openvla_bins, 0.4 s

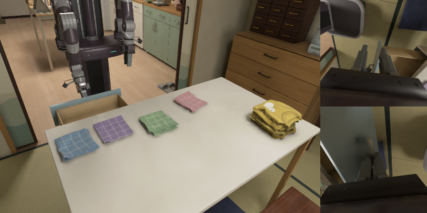R -446 -23 1316, 28 96 5, -47 9 88, 10. L -203 -271 1362, -10 86 49, 54 46 -71, 31. Base. Camera 1420, 4 -83 -56

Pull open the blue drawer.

128 128 128 128 128 128 65 128 128 128 128 128 128 83 128 128 128
